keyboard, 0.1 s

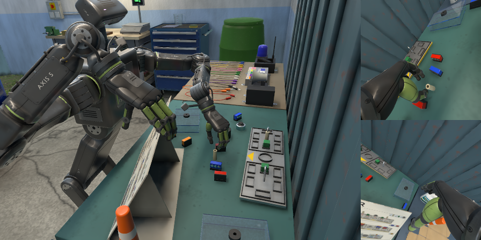R -88 285 494, 0 100 0, 95 0 -31, 96, tips 15 -12 123, 21 106 124, 4 106 125, -13 107 122, -28 104 102. L 116 580 852, 0 100 0, -66 0 75, 32, tips 15 -23 124, 24 -70 126, 6 -70 125, -10 -40 66, -22 -39 60. Base. Camera 660, -2 48 88, 100 5 0

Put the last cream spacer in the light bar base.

L> a1 f2 x1
